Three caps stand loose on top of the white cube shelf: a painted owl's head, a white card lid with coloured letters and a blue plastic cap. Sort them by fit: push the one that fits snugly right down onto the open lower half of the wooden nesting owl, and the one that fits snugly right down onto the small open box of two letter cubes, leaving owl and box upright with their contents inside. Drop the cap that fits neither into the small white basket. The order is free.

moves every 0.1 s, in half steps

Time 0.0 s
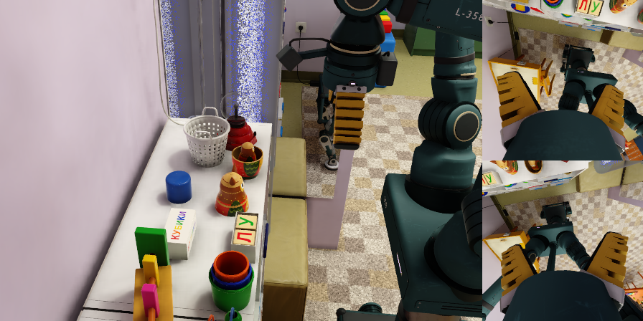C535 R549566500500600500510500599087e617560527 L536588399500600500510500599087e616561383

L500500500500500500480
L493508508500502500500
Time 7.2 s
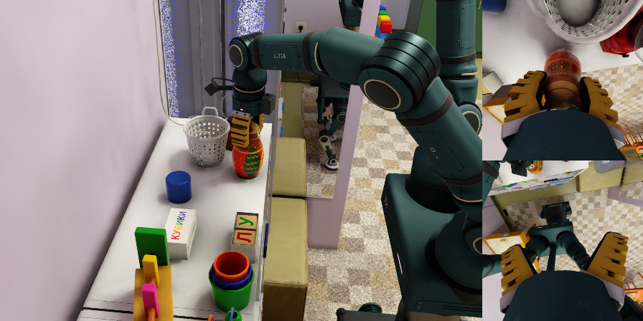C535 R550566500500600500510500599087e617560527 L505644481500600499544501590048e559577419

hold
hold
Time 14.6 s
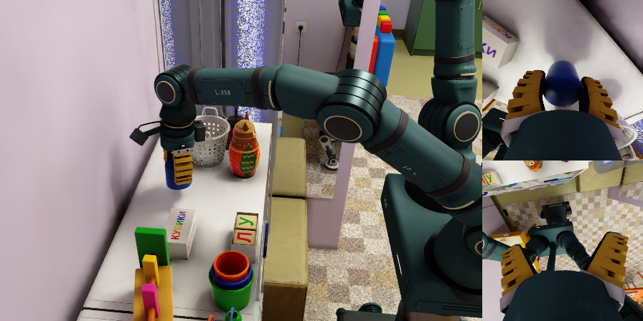C535 R549566500500600500510500599087e617560527 L467650459494600498460500591050e545593422

L508400519500484500500
L510398528500482500500
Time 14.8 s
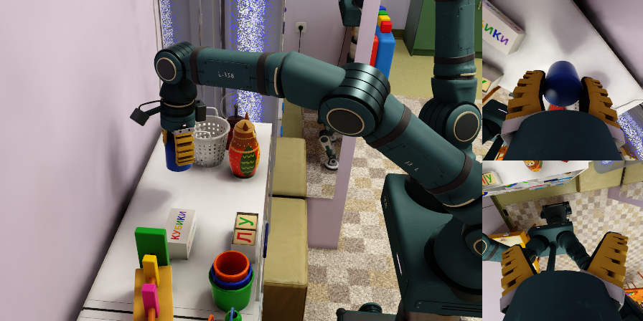C535 R549566500500600500510500599087e617560527 L468639462494600497454499589050e546592424

L518412547500480500500
L525432566500480500500
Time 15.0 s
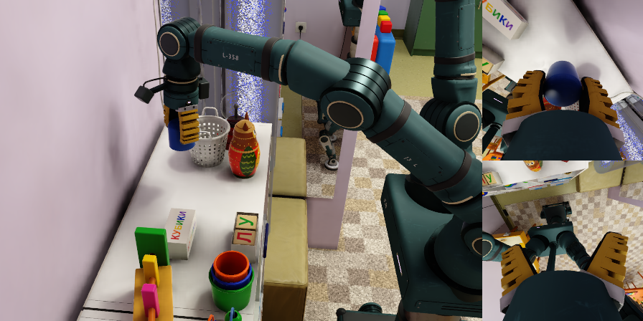C535 R549566500500600500510500599087e617560527 L470630467494600497447499585050e547591429

L530460584498480501500
L533484593500480500500
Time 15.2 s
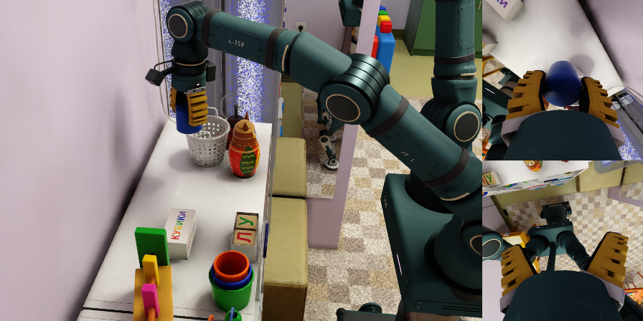C535 R549566500500600500510500599087e617560527 L472626474494600496443499582050e548592435

L536502594500482500500
L533512589500482500500
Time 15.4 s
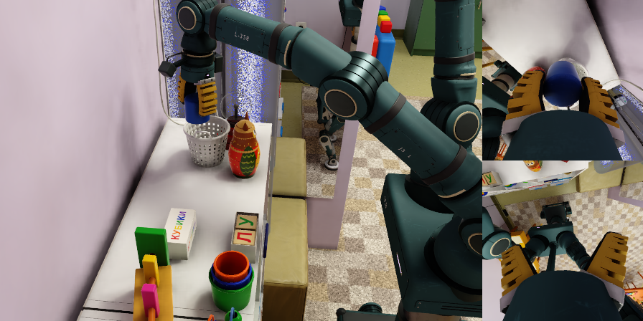C535 R549566500500600500510500599087e617560527 L477627486494600496436499577050e549594441

L525518568499486498500
L518520547499492498500
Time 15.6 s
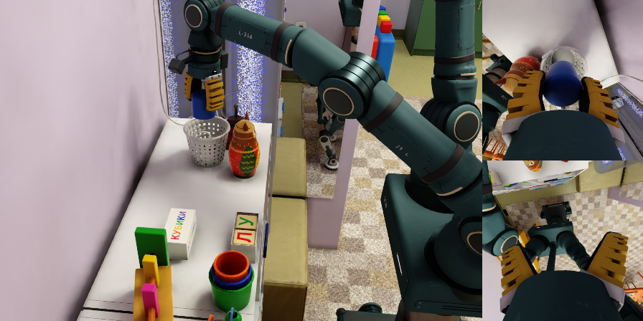C535 R549566500500600500510500599087e617560527 L479628492494600495433500574050e550596447

L508512523
hold
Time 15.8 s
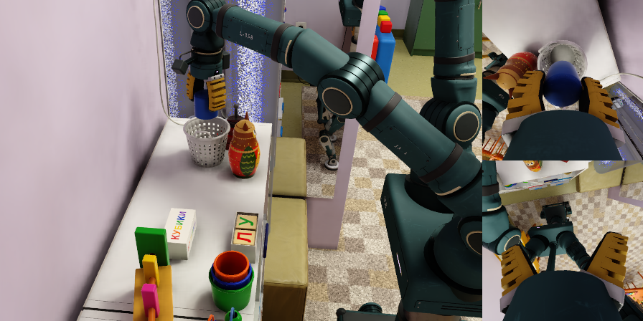C535 R549566500500600500510500599087e617560527 L480630495495600495432500573050e550597449

L500500500
hold
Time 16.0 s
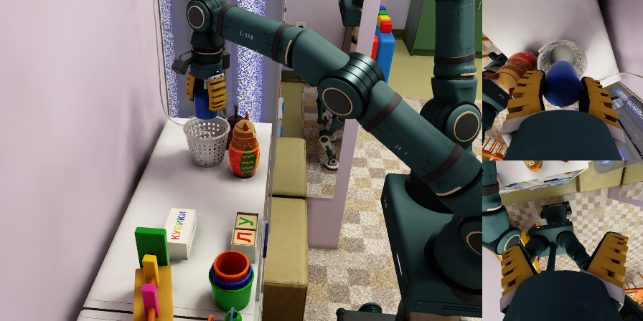C535 R549566500500600500510500599087e617560527 L480630495495600495432500573050e550597449

L500502500
L500514500
